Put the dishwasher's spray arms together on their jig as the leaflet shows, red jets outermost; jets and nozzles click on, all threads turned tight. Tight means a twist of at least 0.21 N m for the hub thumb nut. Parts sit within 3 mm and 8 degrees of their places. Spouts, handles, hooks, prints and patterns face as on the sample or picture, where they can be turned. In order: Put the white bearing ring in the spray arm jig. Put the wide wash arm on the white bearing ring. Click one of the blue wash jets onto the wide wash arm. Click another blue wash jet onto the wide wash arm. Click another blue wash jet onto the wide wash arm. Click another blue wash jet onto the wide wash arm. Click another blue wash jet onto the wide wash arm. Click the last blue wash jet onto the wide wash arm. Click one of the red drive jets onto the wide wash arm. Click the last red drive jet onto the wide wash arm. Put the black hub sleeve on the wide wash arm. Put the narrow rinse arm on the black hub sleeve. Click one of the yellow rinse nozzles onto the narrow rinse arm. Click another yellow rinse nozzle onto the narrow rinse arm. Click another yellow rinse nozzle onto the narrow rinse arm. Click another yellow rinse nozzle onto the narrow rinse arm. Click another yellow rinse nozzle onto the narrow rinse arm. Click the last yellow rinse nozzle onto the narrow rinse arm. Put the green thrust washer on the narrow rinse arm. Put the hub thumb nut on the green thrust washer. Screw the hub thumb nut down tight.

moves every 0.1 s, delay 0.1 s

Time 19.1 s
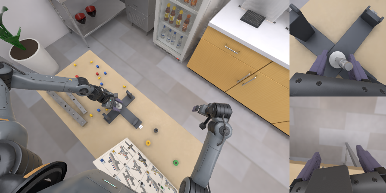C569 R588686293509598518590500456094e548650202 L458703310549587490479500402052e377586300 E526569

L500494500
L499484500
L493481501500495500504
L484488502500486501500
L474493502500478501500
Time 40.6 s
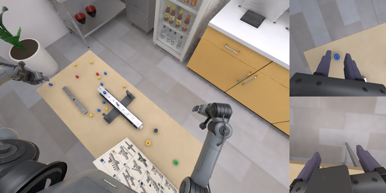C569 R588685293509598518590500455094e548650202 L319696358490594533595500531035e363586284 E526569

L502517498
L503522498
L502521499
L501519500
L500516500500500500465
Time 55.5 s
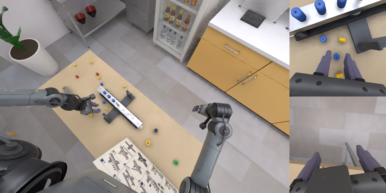C569 R588685293509598519590500455094e548650202 L421700305532594511531500405035e357574278 E526569

L500509500
L500517500
L501520500
L500518500500500500465
L499511500
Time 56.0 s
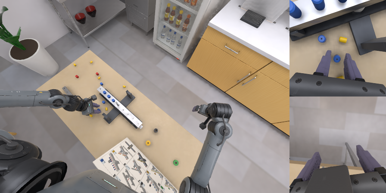C569 R588685293509598518590500455094e548650202 L421707306532594510531500405035e359581279 E526569

L499504500
hold
hold
hold
L501498500
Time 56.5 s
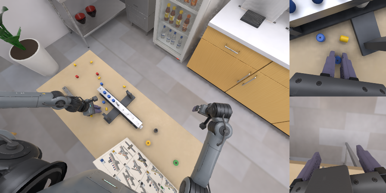C569 R588685293509598518590500455094e548650202 L421709305532594511531500405018e359581279 E526569

L506487500500499500500
L513475500500498500500
L524466499500496500500
L534461498500495500500
L539460498500494500500
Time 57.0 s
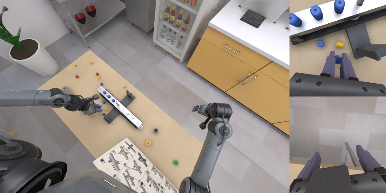C569 R588685293509598519590500456094e548650202 L429697305532594512535500406018e358576279 E526569

L541461499500493500500
L542463499500493500500
L543465498500493500500
L544467497499493500500e518523522
L543470498499493500500e526526528
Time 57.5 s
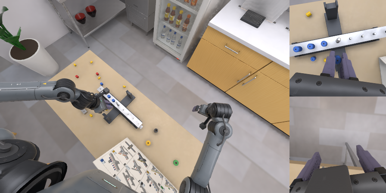C569 R588685293509598518590500455094e548650202 L452676304530594516547500412018e363582286 E526569

L535481500500494500500
L525495500500495500500
L513512499
L503526499
L499532499
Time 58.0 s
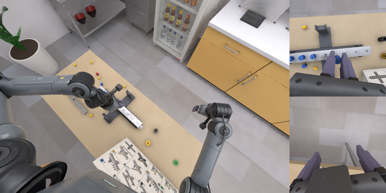C569 R588685293509598518590500456094e548650202 L466673303529594518554500416018e373593293 E526569

L499533499
L500530500
L500525500
L499514500
hold
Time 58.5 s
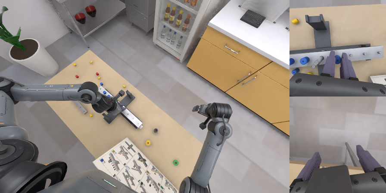C569 R588685293509598518590500456094e548650202 L466689303529594518554500416018e373599291 E526569

L500500500
hold
hold
hold
L500503500
L501506500
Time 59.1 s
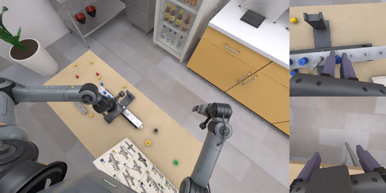C569 R588685293509598519590500456094e548650202 L466690303529594518554500416018e373599291 E526569

L501507500
L500507500
L499509499
L499511498
L499511498
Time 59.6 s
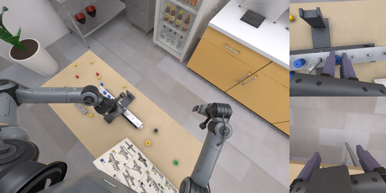C569 R588685293509598519590500456094e548650202 L466694303529594519554500416018e374601290 E526569

L499513498
L498513497500500501500
L499513497
hold
hold
L500506499
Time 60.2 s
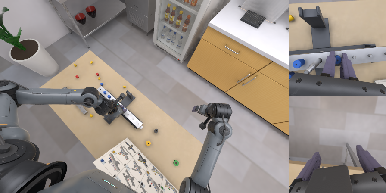C569 R588686294509598519590500456094e548650202 L466694303529594519554500416018e373601290 E526569

L500501500499500501513
L500499501
hold
hold
hold
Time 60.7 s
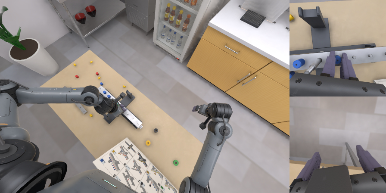C569 R588685293509598518590500456094e548650202 L466694303529594518554500416022e374601290 E526569

hold
L500498500
L500487500
L500474500
L500467500
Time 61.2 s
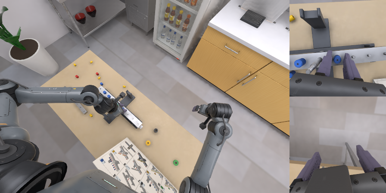C569 R588685293509598518590500455094e548650202 L466690303529594519554500416031e373598291 E526569

L500465500
L500464500
L500465501
L499470501
L495478502500499500504
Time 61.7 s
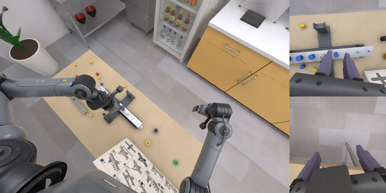C569 R588685293509598519590500456094e548650202 L466670303529594519554500416031e372591293 E526569

L482492509501496498500
L468506515502493496500
L456517519503491496500
L451523522504491495500
L451529523505491495500
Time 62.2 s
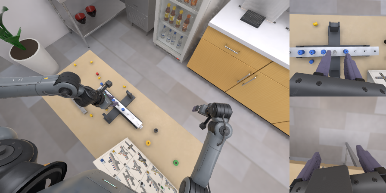C569 R588686293509598519590500456094e548650202 L451671310531592525563500423035e359575281 E526569

L453535522505491495500
L459543519505492496500
L467547515504494497500
L479543509502496498500
L490534504
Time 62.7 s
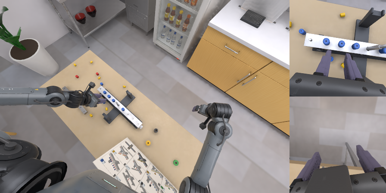C569 R588685293509598519590500456094e548650202 L429693321533587536573500432035e357576279 E526569

L497520501
hold
hold
hold
hold
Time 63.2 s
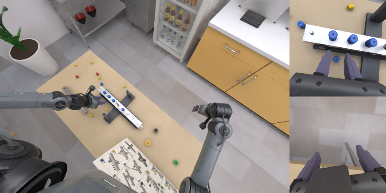C569 R588686293509598519590500456094e548650202 L428700321534587537574500433035e358580279 E526569

L500509499
L499517499
L500520499
L500518500501500500465
L500511500
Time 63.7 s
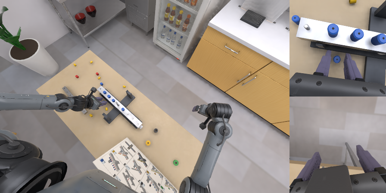C569 R588685293509598518590500455094e548650202 L428707321534587537574500433035e360586280 E526569

hold
hold
hold
hold
hold
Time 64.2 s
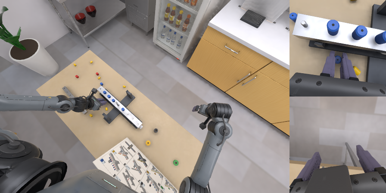C569 R588686293509598518590500456094e548650202 L427708321533586538574501433018e360587280 E526569

hold
L500498500
L500488500
L501475500
L505462498499502500500
L513454494499504500500
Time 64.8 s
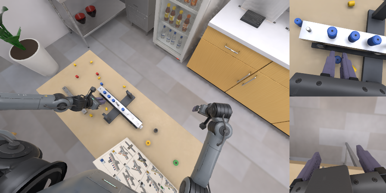C569 R588686293509598519590500456094e548650202 L429698320534587537573500432018e358579279 E526569

L522453489500507500500
L530456485500509500500
L536461481500511500500
L541466478500513500500
L545474476500514500500
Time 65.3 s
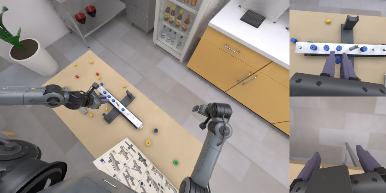C569 R588686293509598519590500456094e548650202 L445675311540587530560501420018e357570278 E526569

L547482475500515499500
L549495474499516499500
L547508475499516500500e521542522
L539526480500512500500e524542520
L528538486500509500500
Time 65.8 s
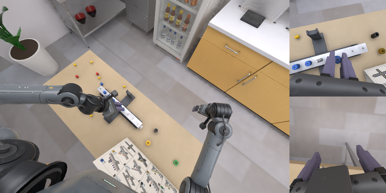C569 R588685293509598518590500455094e548650202 L470675298547587518535500406018e365588287 E526569

L515539490500505500500
L505530496
L500516499
L499505500500500500500
L500500500
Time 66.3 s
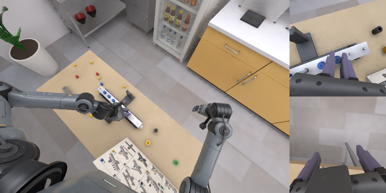C569 R588685293509598519590500456094e548650202 L474689295547587516531500405018e370598288 E526569

hold
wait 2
L500503500
L500506500
L500506500
L499506500
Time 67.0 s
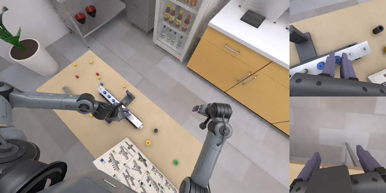C569 R588685293509598518590500456094e548650202 L475690296548587516531500405018e370599287 E526569

L499509499
L499512498
L499513498
L498513497
L498513497
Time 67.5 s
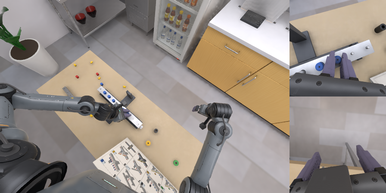C569 R588686294509598519590500456094e548650202 L474693295549586516531501405018e370601287 E526569

hold
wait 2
L499506498
L500501500499500502513
L500499500
hold
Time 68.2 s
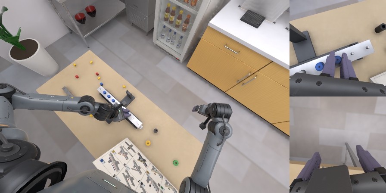C569 R588686293509598518590500455094e548650202 L474693295548587516531500405018e371601287 E526569

hold
hold
hold
L500498500
L500488500
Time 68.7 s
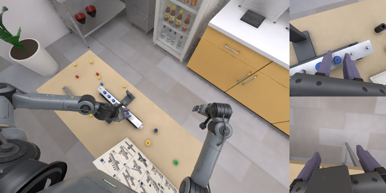C569 R588685293509598519590500456094e548650202 L474693295547587516531500405031e371600287 E526569

L499476501
L499469501
L498467503500499500504
L488469515499493501500
L476472528499487502500
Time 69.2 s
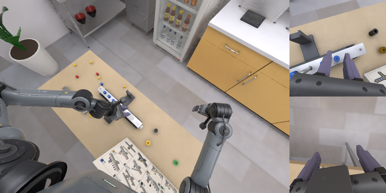C569 R588685293509598519590500456094e548650202 L473678297547587517533500406031e367591288 E526569

L467481538499483502500
L463491542498481503500
L462497543498480503500
L461500544498479503500
L461504544498479503500
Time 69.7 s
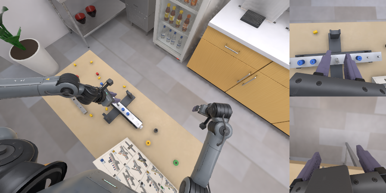C569 R588685293509598519590500456094e548650202 L454671319535590528563500423035e361579284 E526569

L461507544498479502500
L461511542497480502500
L462514541497480502500
L463517541498480502500
L464522539498481502500
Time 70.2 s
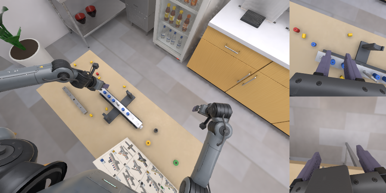C569 R588685293509598519590500456094e548650202 L433677342519592534588499453035e362580285 E526569

L467529536497482502500
L472534531498485501500
L481533520499490501500
L490527509499495501500e510514507
L497516503e506506505
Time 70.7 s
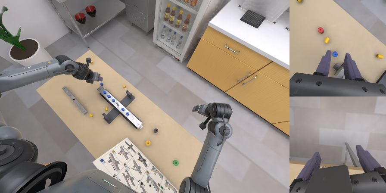C569 R588685293509598518590500455094e548650202 L418693358508594533598500478035e368590290 E526569

hold
hold
hold
hold
L501509499
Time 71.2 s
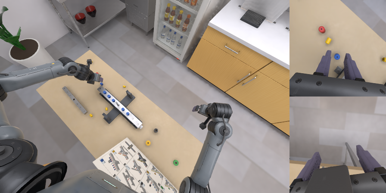C569 R588685293509598518590500456094e548650202 L418696359507594533598500479035e368590290 E526569

L501518498
L502522498
L501521499
L500519499
L500516499501500500465
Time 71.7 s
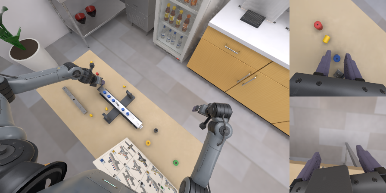C569 R588685293509598519590500455094e548650202 L418706358507594533598500479035e372596291 E526569

L500510500
hold
hold
L500499500
hold
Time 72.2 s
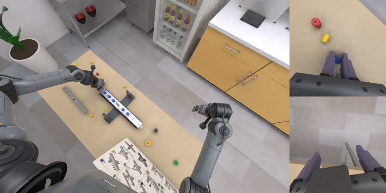C569 R588685293509598519590500456094e548650202 L418709358507594534598500479018e372597291 E526569

L500498500
L500486500
L502473499
L509461491499503500500
L518455481499506500500
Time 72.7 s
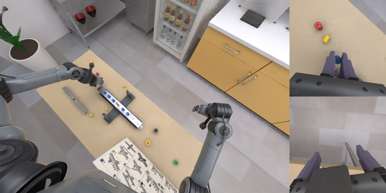C569 R588685293509598519590500456094e548650202 L420698356508594534597500477018e369591290 E526569

L526457472500509500500
L532463466500511500500
L536469462499513500500
L538473460499514500500
L540477458500514500500
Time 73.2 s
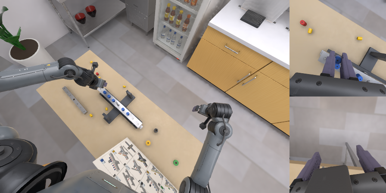C569 R588685293509598518590500456094e548650203 L437678338515594531590500457018e364583287 E526569

L541481457500514500500
L541486456499514500500
L542489456499514500500
L542493455500515500500e521521516
L542498455500515500500e527524519
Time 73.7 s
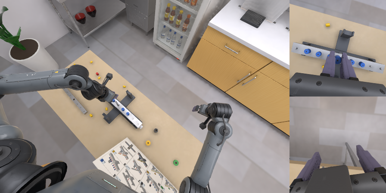C569 R588685293509598518590500455094e548650202 L460670313522594526575501434018e371590293 E526569

L541505455499514500500
L540513457499514500500
L536525461500513500500
L530535467500510500500
L518536479500506500500
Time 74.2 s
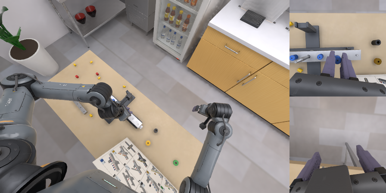C569 R588685293509598518590500455094e548650202 L480681291528594520557500418018e389609298 E526569

L507531491500503499500
L501518499500501499500
hold
hold
hold
